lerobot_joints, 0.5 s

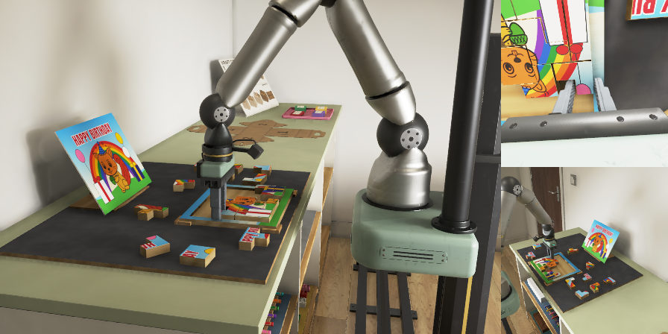R joints -17 24 8 120 -6 37 29, 433 178 835, 0 0 -100, 0 100 0, 30. Torso joints 444. Camera 124 1250 1242, 21 -94 -26, -98 -22 0
{"j1.pos": -17.3, "j2.pos": 24.0, "j3.pos": 8.3, "j4.pos": 119.8, "j5.pos": -5.7, "j6.pos": 36.5, "j7.pos": 29.4, "grip.pos": 27, "t1.pos": 443.6}

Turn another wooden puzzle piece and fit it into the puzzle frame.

{"j1.pos": -15.7, "j2.pos": 22.2, "j3.pos": 9.2, "j4.pos": 118.8, "j5.pos": -5.5, "j6.pos": 39.5, "j7.pos": 25.9, "grip.pos": 27, "t1.pos": 443.6}
